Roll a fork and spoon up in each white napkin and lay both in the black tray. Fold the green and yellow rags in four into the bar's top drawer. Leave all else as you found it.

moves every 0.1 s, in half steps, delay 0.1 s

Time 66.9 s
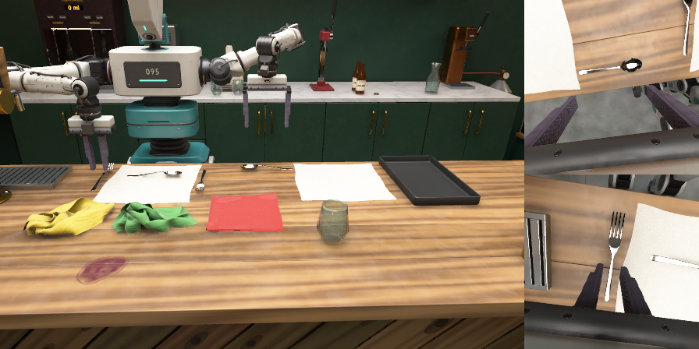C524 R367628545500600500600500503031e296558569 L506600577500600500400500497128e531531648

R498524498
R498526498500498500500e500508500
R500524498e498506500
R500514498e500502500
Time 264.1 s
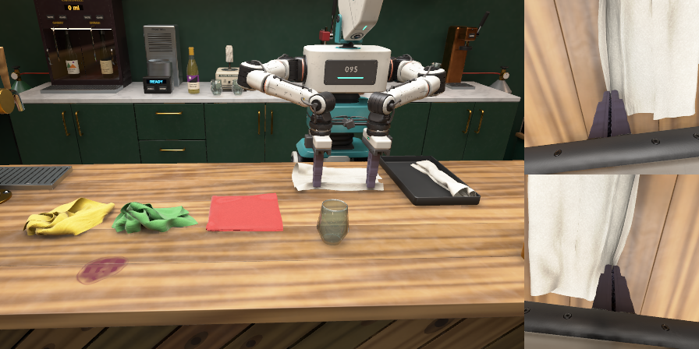C524 R546634532500600500504500400002e492557583 L589634530500600500496500600002e645560580

R500466516499500502500 L500466516
R500466516498500501500 L501464521498500499500
R499466520 L500464525496500499500
R500466523498500499500 L499466527
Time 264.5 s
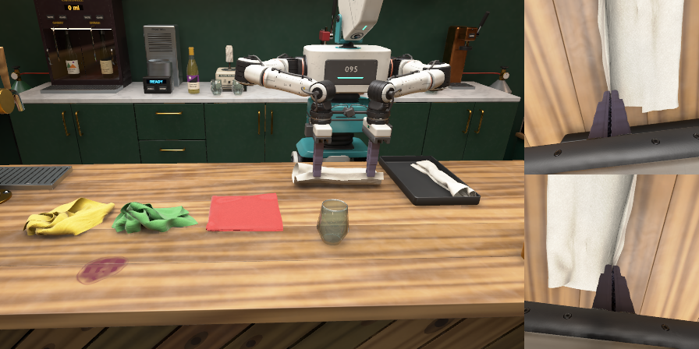C524 R546627535499600499504499400002e490553584 L589626534500600499496501600002e649556581

R500468525498500499500e484478514 L499468529498500499500e516474502
R499470529498498499500 L500468531496500499500e519470505
R500470533496500499500 L499470535
R499472535496500501500 L498472539498500499500
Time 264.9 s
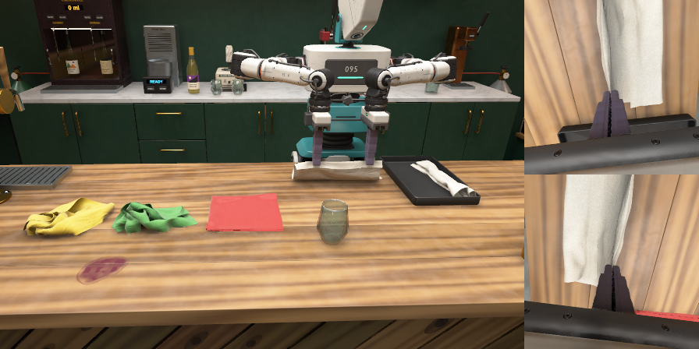C524 R546619541500600497505497400002e486549587 L589619541500600496496504600002e654550582

R499474537496500501500 L499474543496500499500
R498480539 L498478545496500501500
R498488541498500499500 L498486545496500501500
R500494541496500499500 L498496545
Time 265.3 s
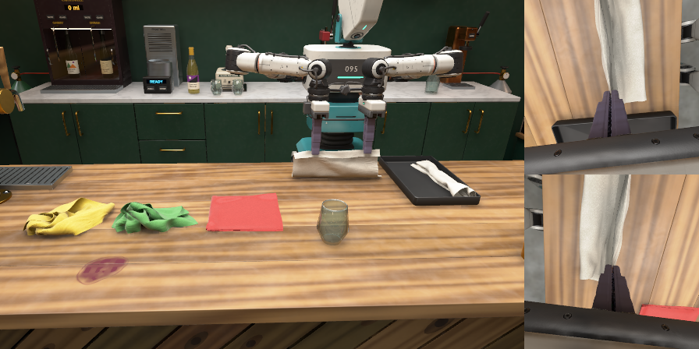C524 R546613549500600493504493400002e481546591 L589613550500600492496508600002e658546583

R499498543496500499500 L498500547498500499500e511488505
R498502545498500501500 L498502547496500499500e507484506
R498504545498500501500 L498504547496500499500
R499504543496500499500e483494516 L498506545496500499500
